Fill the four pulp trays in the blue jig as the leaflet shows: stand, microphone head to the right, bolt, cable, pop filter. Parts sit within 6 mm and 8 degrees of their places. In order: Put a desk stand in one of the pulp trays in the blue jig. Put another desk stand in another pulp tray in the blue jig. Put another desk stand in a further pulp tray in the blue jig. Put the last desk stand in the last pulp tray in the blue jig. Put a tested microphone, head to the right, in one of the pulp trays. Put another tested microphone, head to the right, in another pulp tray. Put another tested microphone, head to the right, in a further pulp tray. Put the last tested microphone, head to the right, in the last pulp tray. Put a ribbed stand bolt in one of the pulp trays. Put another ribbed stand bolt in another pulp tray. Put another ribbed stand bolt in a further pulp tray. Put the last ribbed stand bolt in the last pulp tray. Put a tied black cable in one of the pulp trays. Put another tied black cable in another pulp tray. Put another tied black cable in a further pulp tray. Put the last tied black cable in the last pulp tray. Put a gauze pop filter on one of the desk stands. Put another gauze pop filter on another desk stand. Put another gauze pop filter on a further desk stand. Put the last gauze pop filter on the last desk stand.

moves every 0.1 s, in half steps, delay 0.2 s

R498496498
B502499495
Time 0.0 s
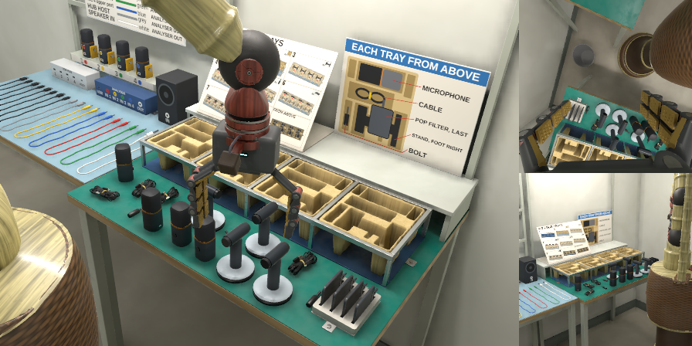C532 R499630413499600500403499523132e416498413

B509495484
R498498500 B518490467
B526485451
B532482439
B536479430
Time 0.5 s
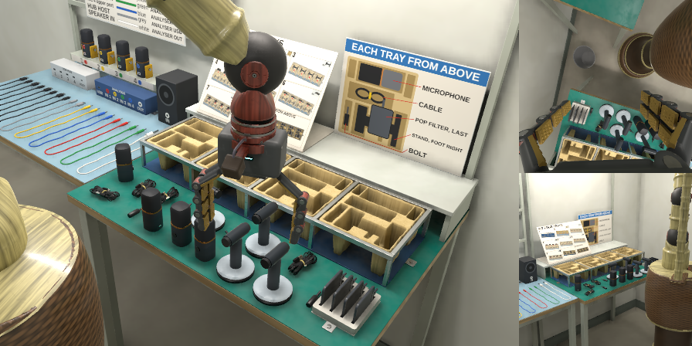C532 R503630409499600500404499529132e420498414

B539477426
B539477426
B536478431
B531481440
B525486453
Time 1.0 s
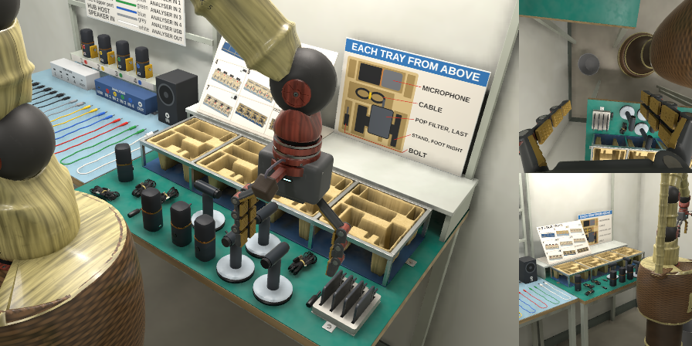C532 R517630396499600500415499552132e436498420

B517491469
B508496486
hold
hold
hold
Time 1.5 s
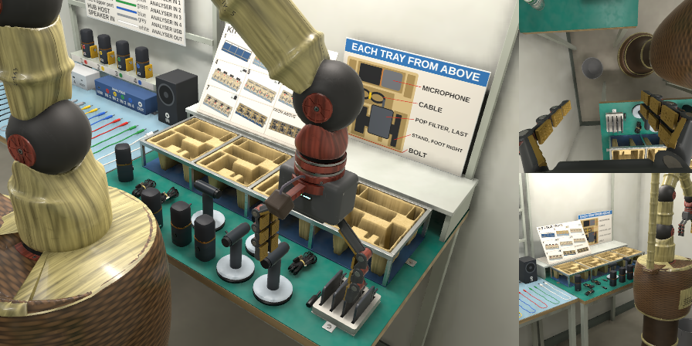C532 R522630387499600501421499562132e446497421

hold
R502498523
R500496551
R500492587
R501492614
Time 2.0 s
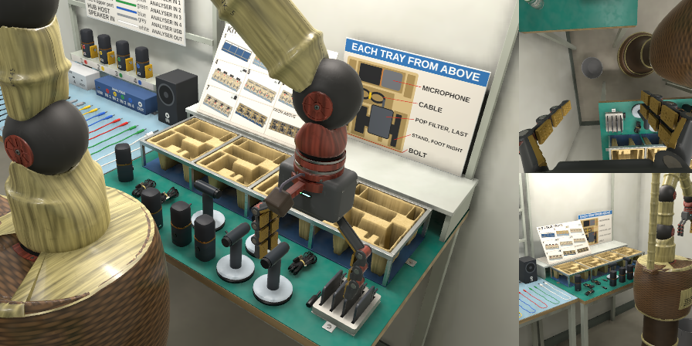C532 R522630388499600500421499562132e446497422

R501492630
R500494636
R495494637502498498500
R491494638
R485494637
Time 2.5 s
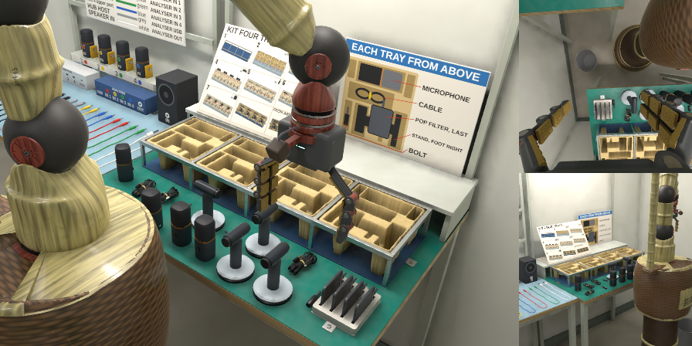C532 R523629416499600499422500562132e442496430

R481494639
R477494638
R473494637
R467494636
R463494636
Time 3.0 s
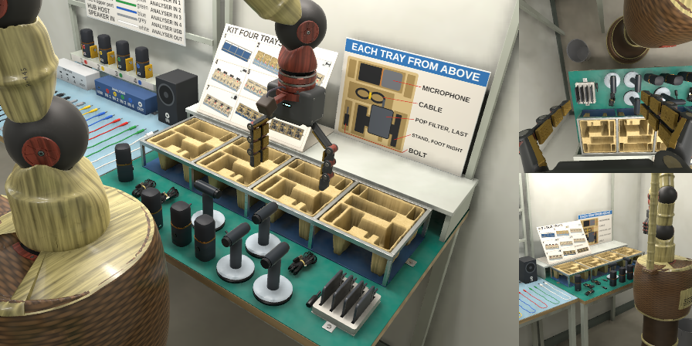C532 R519628455500600498421501561132e438495437

R459494633
R456496632506500501500
R450496631
R446496629
R442496628
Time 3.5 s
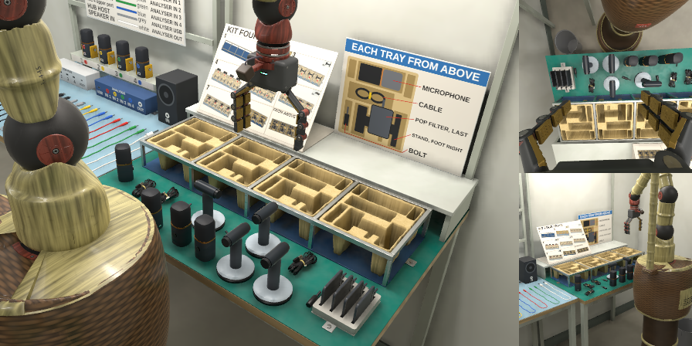C532 R510628489500600498421501562132e438496445

R439498624
R440496618
R441496608
R454496583
R468498556
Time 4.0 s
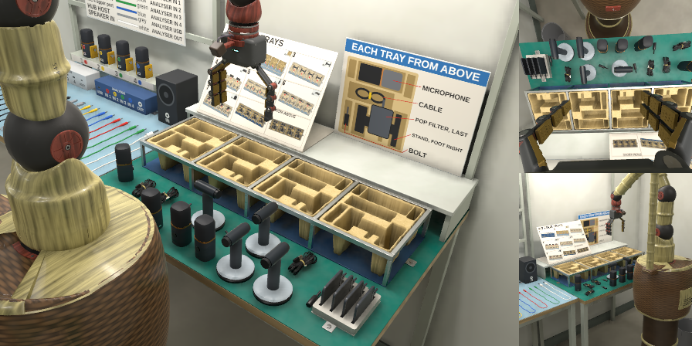C532 R495628520501600498421502562132e439497455

R486498524
hold
hold
hold
hold
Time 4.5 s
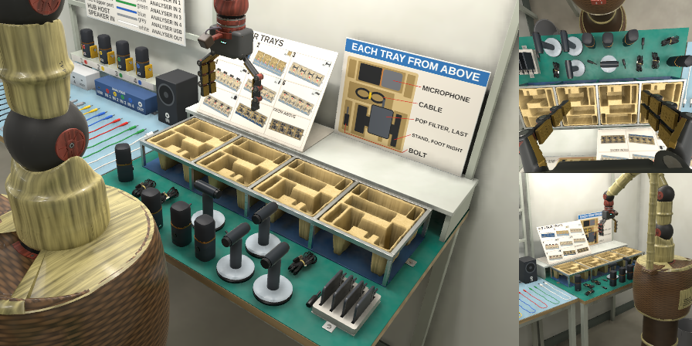C532 R490628531500600499421501561132e439499461

R500496498
R501494496
hold
hold
R501498496
hold
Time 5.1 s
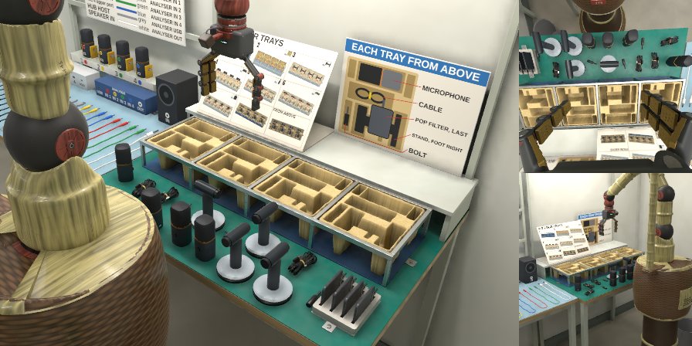C532 R490627531500600500421500561132e439498460

R503504492498494502460
R507512485493484505500
R510526475484470510500
R516540466473458514500
R521550459467448515500
R524554455463446512500
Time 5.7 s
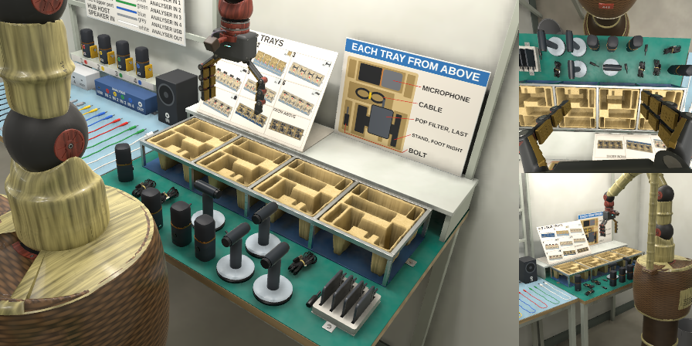C532 R491630528497600494415500552132e442500464

R522552453462444508500
R520550453461444504500
R520550453462444500500
R522552455462444496500
R524552455463444492500
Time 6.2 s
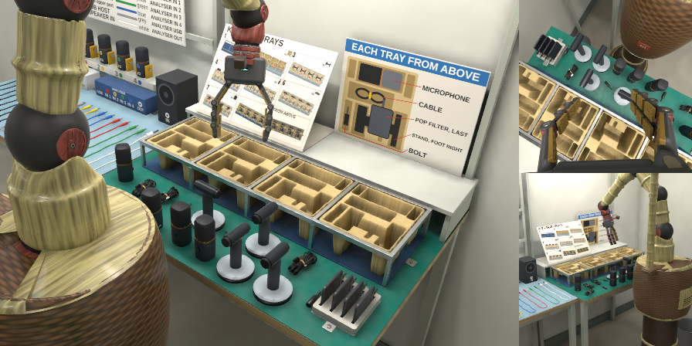C532 R496644518497592462400500507097e452510480

R523552457464442488500
R525550458464442484500
R523550457465442480500
R523550459469444479500
R523550459471444477500
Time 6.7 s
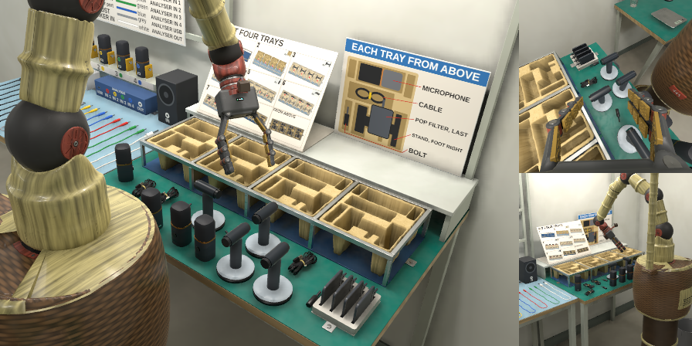C532 R502656508523577441407499463092e453521494

R520542465477452478500
R514532474485462481500
R509516485492476487500
R504506490
hold
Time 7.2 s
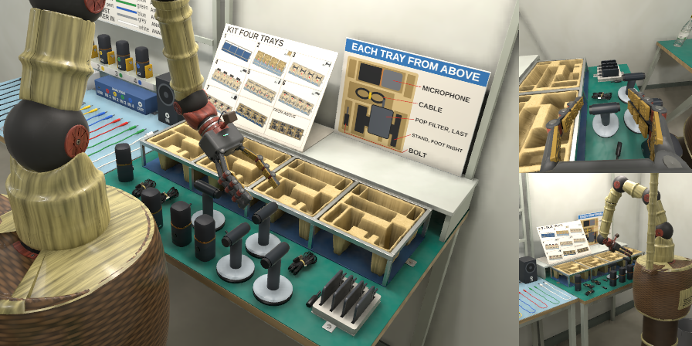C532 R508669499564552444435499424092e449534505

hold
hold
R504520501
R506544501
R506556499
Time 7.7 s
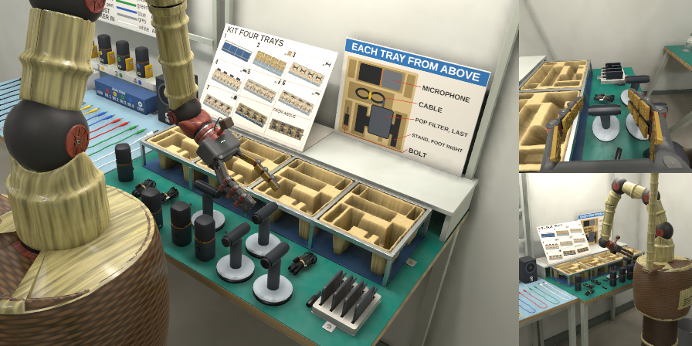C532 R509670498568550447439500421092e449536506

R504548501500500500460
R501528496500498500460
R499508496502498500460
R499498496
hold
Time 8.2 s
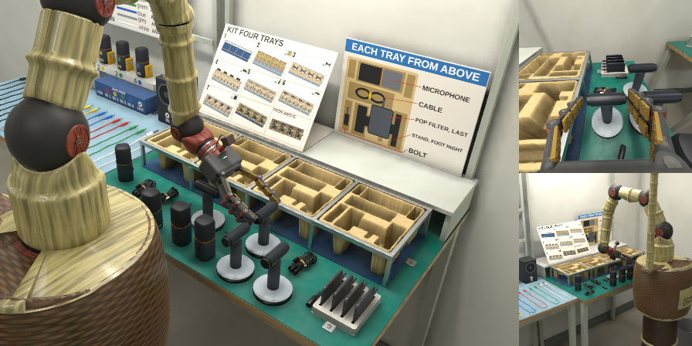C532 R510682498569549446439499421092e452546511

R500498498500500502460
R500498498500500500460
R500498498500500500460
R500498498500500500490
R500498498500500500490
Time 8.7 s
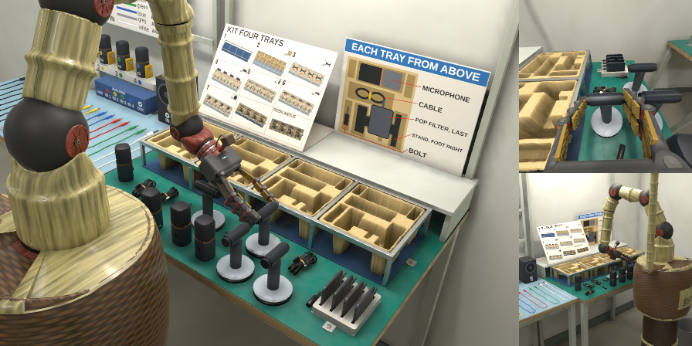C532 R510682498568550447439500421072e452545511

R500498498500500500490
hold
R500494498
R501474496502506502500
R501448496503512505500
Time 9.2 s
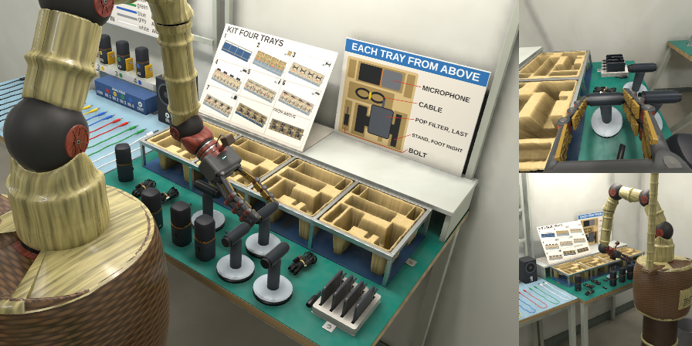C532 R510681498568550447439499421071e452545511

R500412498509524508500
R500386498512534510500
R502374502518548513500
R503382505522558516500
R504408513524564514500
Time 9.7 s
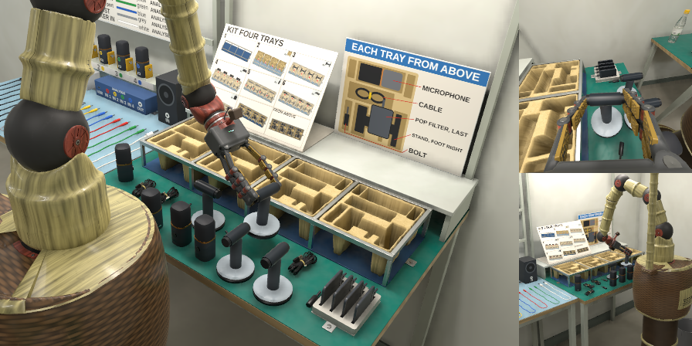C532 R509663498554558439426500433071e452531502

R506436515526566513500
R507464519527566509500
R509482522529564507500
R509498522530564503500
R509504522533564499500
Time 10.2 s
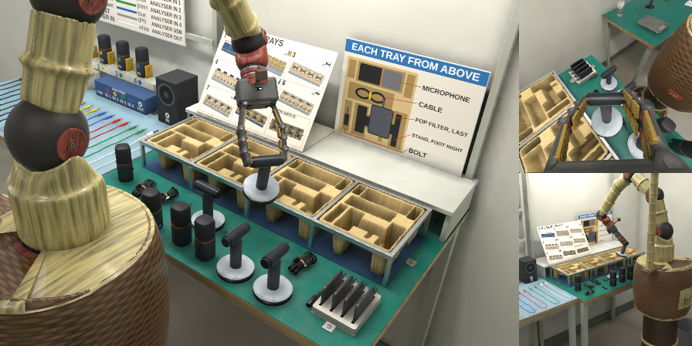C532 R510647502511576437402500483071e458518488

R508506524531566495500
R510506524532566491500
R510508524530564489500
R510508526529564487500
R510506526527564482500
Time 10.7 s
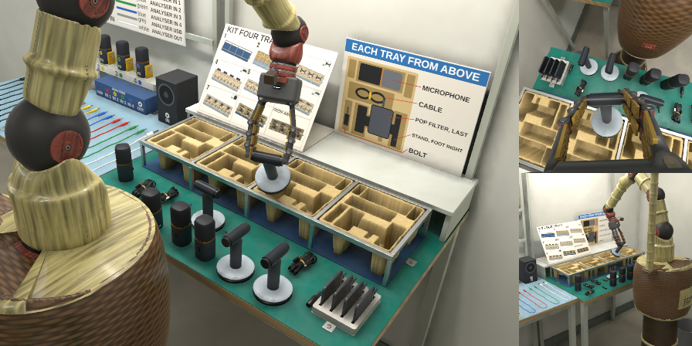C532 R512649508486590458406501533071e466517481

R512506526526564480500
R512506524522564477500
R510506526520564475500
R510506526517564472500
R510506526515564472500
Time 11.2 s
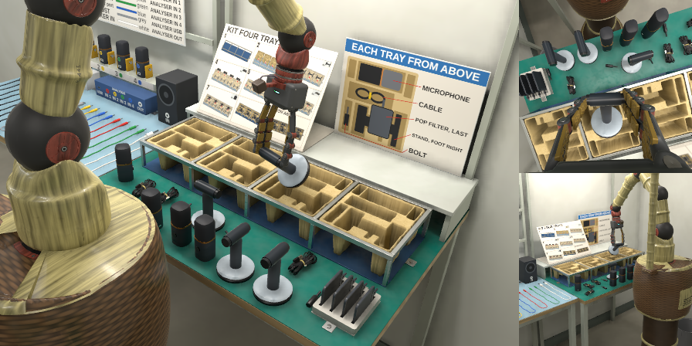C532 R516652516487599490443501582071e465513473

R512506526511564471500
R512506526507564469500
R510508524503562468500
R508506524501560470500
R509506522497560471500
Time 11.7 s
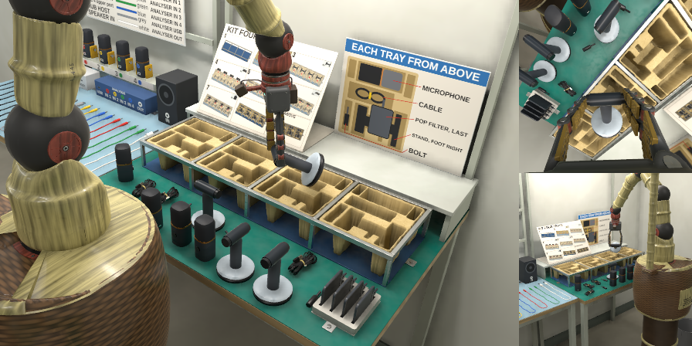C532 R519655522511599499496501600071e459511471

R511506522495560471500
R511510522491560470500
R511514520489558472500
R508526515489544480500
R503540507494524489500
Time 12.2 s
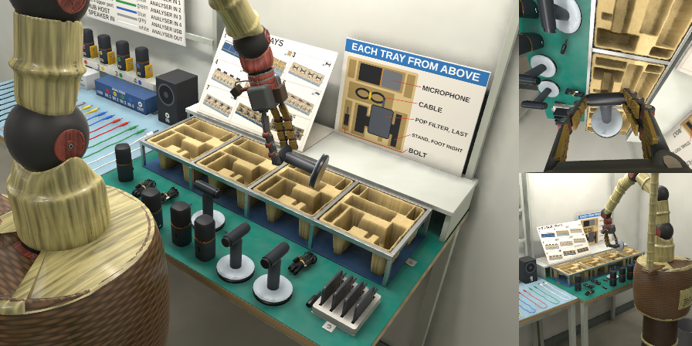C532 R522658528531593482548501588071e456516480

R500532498
hold
hold
hold
R502520500498500498500
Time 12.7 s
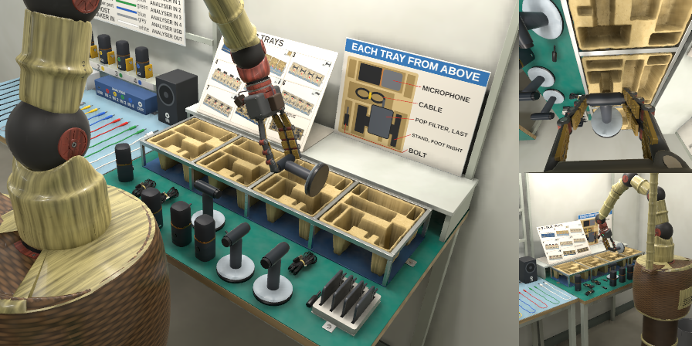C532 R523664529534590473561500579071e458524489

R506544503
R504558501
R504554501
R501548496
R499542494500500498517
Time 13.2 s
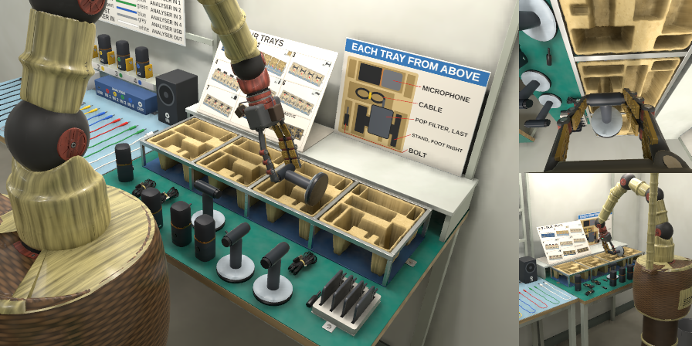C532 R523672530535590472561501579071e460529493

R498522498
R498506498
hold
hold
hold
